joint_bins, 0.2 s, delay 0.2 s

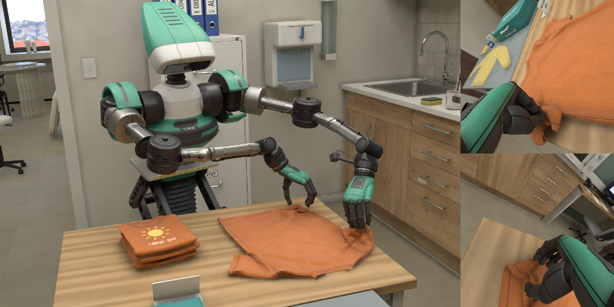R joints 81 -2 -93 85 -130 57 -138, 415 242 40, 0 1 -100, 58 81 1, 42, tips 15 18 124, 21 75 125, 5 75 125, -12 76 121, -28 78 109. L joints 88 37 -88 48 118 -59 -68, 664 243 51, 7 4 -100, -40 92 1, 0, tips 14 -44 124, 20 -50 126, 4 -45 124, -12 -46 122, -27 -49 109. Torso joints 229. Base. Camera 1564 -676 641, -83 48 -28, 51 86 -4

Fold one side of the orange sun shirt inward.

126 123 126 131 109 148 164 112 128 128 128 128 128 128 128 128 128 128 128 128 128 128 128 128 128 128 128 128 128 128 0 128 128 128 128 128 128 128 128 128 128 128 128 128 128 128 128 128 128 128
